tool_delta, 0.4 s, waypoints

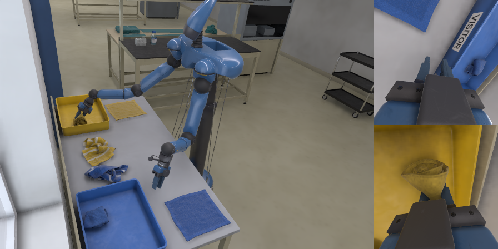R -699 1164 1773, -50 83 -25, -74 -56 -37, 27. L -46 1135 1108, -20 90 -39, -62 -43 -66, 30. Base. Camera 2045, 6 54 84, 99 -11 0

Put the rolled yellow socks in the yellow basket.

R500520525482500500499 L500500500 B500500500
